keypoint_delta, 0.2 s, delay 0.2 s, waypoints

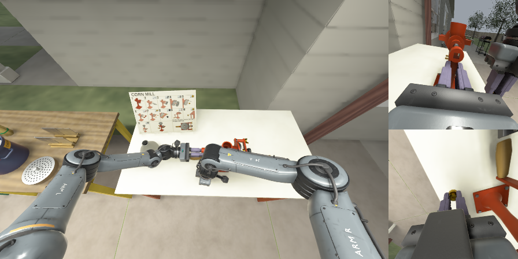R 50 732 146, -4 100 1, 15 0 99, 17. L 45 677 271, 100 0 -2, -2 2 -100, 15. Base. Camera 830, 0 85 53, 100 0 0

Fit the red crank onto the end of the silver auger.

R500500501503499515498500482 L525497500500502514500503485 B500499500
